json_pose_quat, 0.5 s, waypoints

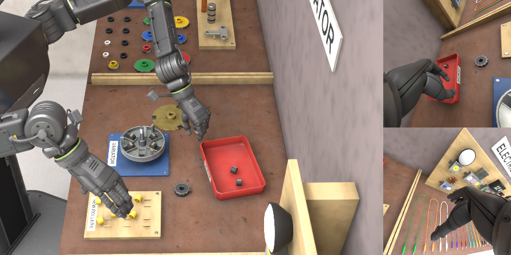R 561 -307 342, 0 0 -100, 100 0 0, 81, tips 13 -10 103, 18 89 104, 3 90 105, -11 90 102, -24 88 86. L 565 140 105, 1 0 -100, -94 35 -1, 12, tips 12 -22 104, 13 -57 105, 5 -37 61, -9 -34 55, -18 -33 50. Base. Camera 979 -905 1235, -27 66 -70, 92 39 1
{"right": {"position": [0.561, -0.307, 0.342], "rotation": [0.001, -0.707, -0.707, 0.001], "gripper": 0.081, "thumb": [0.013, -0.010, 0.103], "index": [0.018, 0.089, 0.104], "middle": [0.003, 0.090, 0.105], "ring": [-0.011, 0.090, 0.102], "little": [-0.024, 0.088, 0.086]}, "left": {"position": [0.565, 0.140, 0.105], "rotation": [0.004, -0.568, 0.823, -0.001], "gripper": 0.012, "thumb": [0.012, -0.022, 0.104], "index": [0.013, -0.057, 0.105], "middle": [0.005, -0.037, 0.061], "ring": [-0.009, -0.034, 0.055], "little": [-0.018, -0.033, 0.050]}, "base": [0.000, 0.000, 0.000]}

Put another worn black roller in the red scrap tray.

{"right": {"rotation": [0.000, -0.707, -0.707, 0.001]}, "left": {"position": [0.445, 0.134, 0.089], "rotation": [-0.002, -0.458, 0.889, 0.002], "index": [0.012, -0.057, 0.105], "middle": [0.005, -0.037, 0.062], "little": [-0.018, -0.033, 0.049]}}
